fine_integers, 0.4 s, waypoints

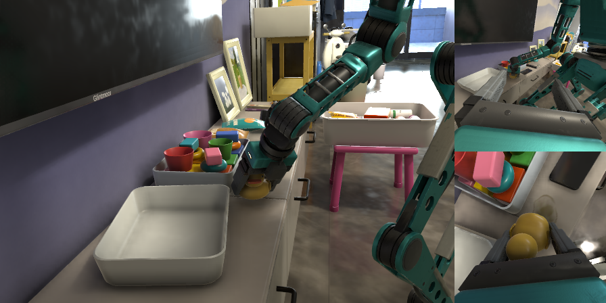R 296 -425 399, -2 -56 -83, -97 20 -12, 75. L 316 84 684, -28 -96 -7, -96 29 -6, 94. Camera 825 224 752, -55 -77 -31, -81 59 -4
29569,-42549,39855,16571,-21149,6345,7516,31594,8402,68372,10033,-14242,10076,9400

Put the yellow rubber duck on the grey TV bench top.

29628,-42513,38762,16604,-21155,6356,6909,31599,8416,68367,10030,-14239,10075,9400
